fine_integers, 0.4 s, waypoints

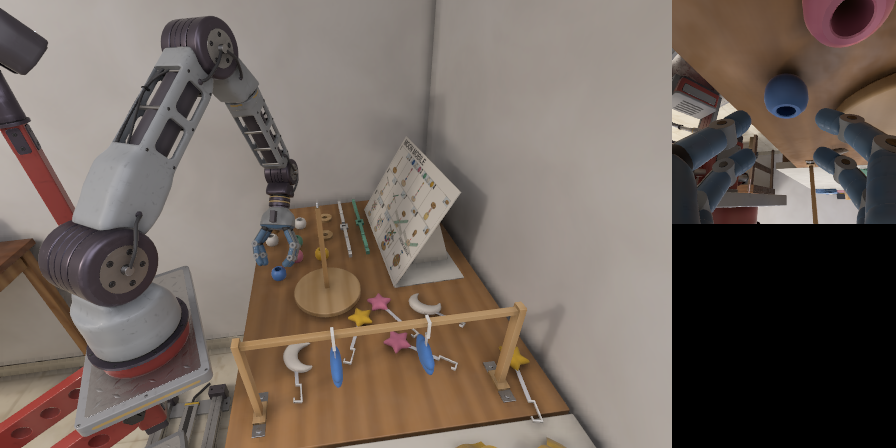R 602 175 813, -38 -51 -77, 81 -58 -2, 52, tips 18 -34 147, 18 34 147, -18 34 147, -18 -34 147. Base. Camera 457 -575 1382, 35 77 -53, 89 -45 -8
60177,17543,81294,24071,12505,-8768,5179,1842,-3408,14655,1842,3371,14661,-1842,3370,14661,-1842,-3375,14660,0,0,0

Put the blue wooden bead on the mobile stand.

60140,17646,80815,24159,12018,-8773,5102,1842,-3458,14652,1842,3371,14705,-1842,3371,14705,-1842,-3373,14704,-10,-10,-1
